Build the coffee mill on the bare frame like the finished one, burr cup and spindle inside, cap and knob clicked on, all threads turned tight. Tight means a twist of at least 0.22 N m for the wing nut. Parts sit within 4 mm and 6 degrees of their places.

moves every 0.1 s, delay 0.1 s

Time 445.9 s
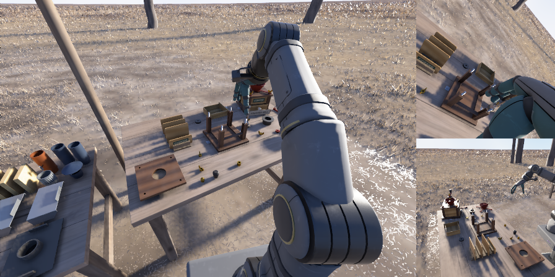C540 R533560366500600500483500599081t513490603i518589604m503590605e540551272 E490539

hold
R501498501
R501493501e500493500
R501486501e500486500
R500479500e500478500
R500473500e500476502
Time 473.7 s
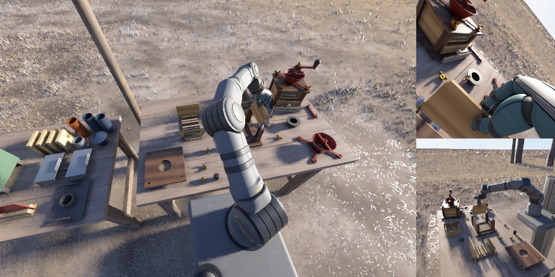C555 R571633395501600499599499515002t512532605i518546605m502547605e516573317 E489554

R500541500
R500544500
R500545500
R500542500
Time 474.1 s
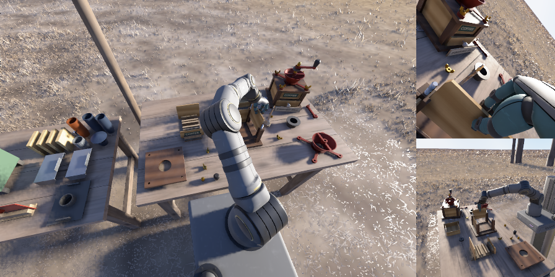C555 R571647395501600499599499515002t512532605i518546605m502547605e515577319 E489554

R500534500
R500525500
R501513499
hold
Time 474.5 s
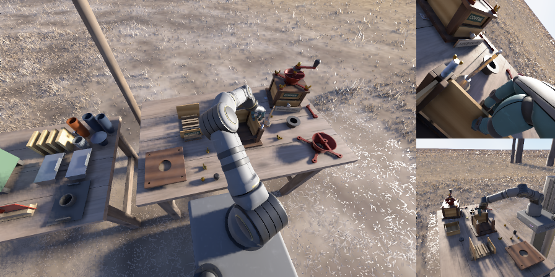C555 R571659395501600499599499515002t512532605i518546605m502547605e514582322 E489554

R501501499
R500500500
hold
Rt499501499i500499500m501500500
Rt500501500i500499500
Rt500499500i500501500m500501500
hold
R500497500t500499500i500502500m499502500
R500486500t500498500i500502500m499503500
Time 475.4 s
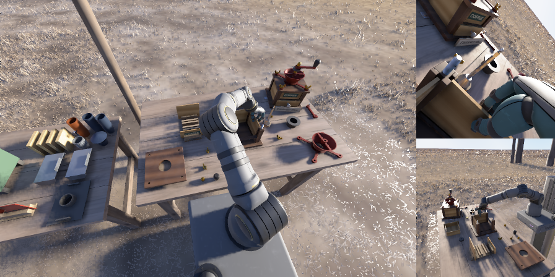C555 R571659395501600499599499515005t512530605i518548605m503548606e514583323 E489554

R499473501500498500500t500494500i500506500m500505500
R491468503500493500500t501491500i500508500m501507500
R480470506500487500500
R467476510500482500500t501496500
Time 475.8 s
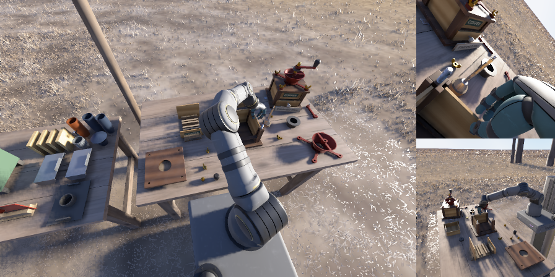C555 R570652395501600499598499518015t512526605i518553605m502553606e514579320 E489554

R459480513501479499500
R453485514501477499500
R451488514501477499500
R450490515500477500500
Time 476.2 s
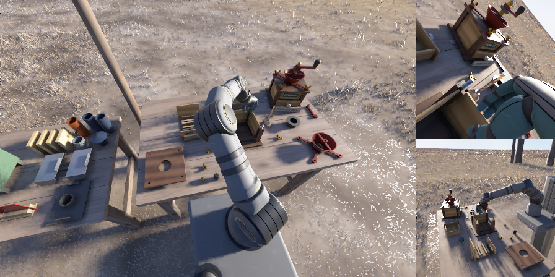C555 R555644400502600500590498544022t513522605i518556605m503557606e510573314 E489554

R450492515500477500500
R450493516500477500500
R450494515501476500500
R450495515501476500500
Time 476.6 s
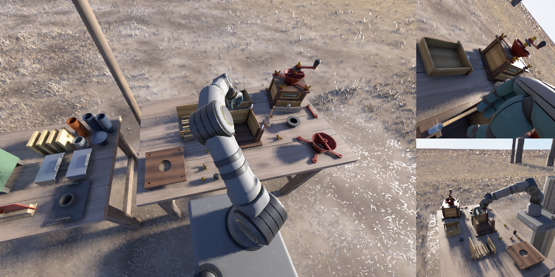C555 R539642405503600501576498565022t513522605i518556605m503557606e509571311 E489554

R450496515501477500500
R450497515501477500500
R450498516501477500500
R450499516501477500500
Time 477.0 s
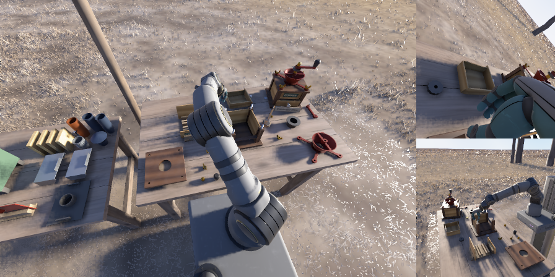C555 R522640410503600502555497584022t513522605i518556605m503557606e508571311 E489554

R451501515501477501500
R451502515501477501500
R450503515501476501500
R451506515501476500500
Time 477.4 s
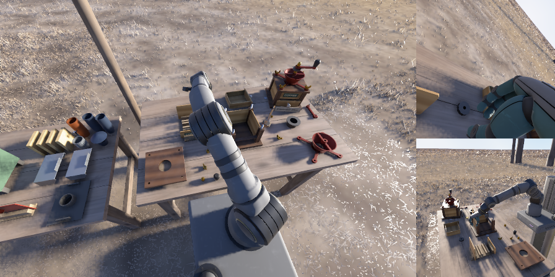C555 R504641416502600504529496596022t513522605i518556605m503557606e509574313 E489554

R452509515501477500500
R454515514501477501500
R458521513501478501500
R471525509501482501500
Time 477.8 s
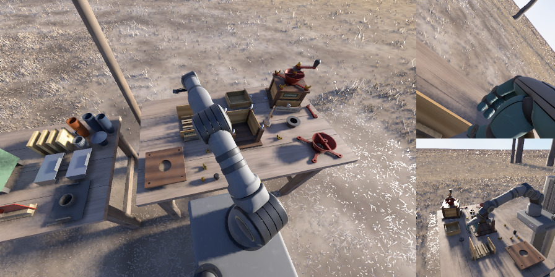C555 R486644421501600505501495600022t513522605i518556605m503557606e510581319 E489554

R484525506501487501500
R494517503500493501500
hold
R500502500
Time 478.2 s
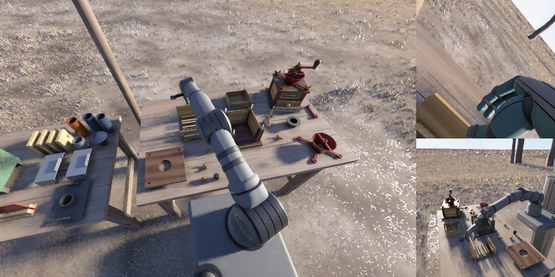C555 R478652424499600506482494598022t513522605i518556605m503557606e511590324 E489554

hold
hold
R501509499500499500500
R501518498
